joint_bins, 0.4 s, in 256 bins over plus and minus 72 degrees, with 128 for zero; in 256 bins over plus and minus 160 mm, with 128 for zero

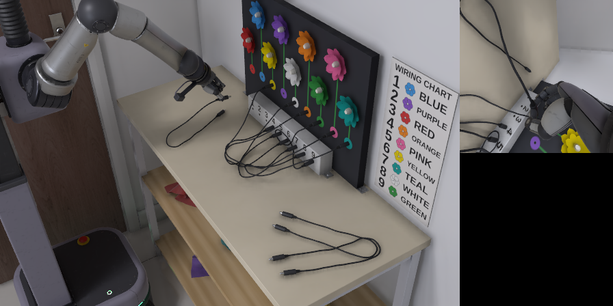R joints 154 26 -4 114 -136 5 27, 528 -248 139, 52 -43 -74, 34 90 -28, 2, tips 14 28 90, 17 47 92, 6 38 53, -9 36 47. Torso joints 724. Base. Camera -101 -1474 1013, 36 70 -62, 87 -50 -6

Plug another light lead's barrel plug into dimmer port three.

98 136 133 103 127 142 97 0 128 128 128 128 128 128 128 128 128 128 128 128 129 128 128 128
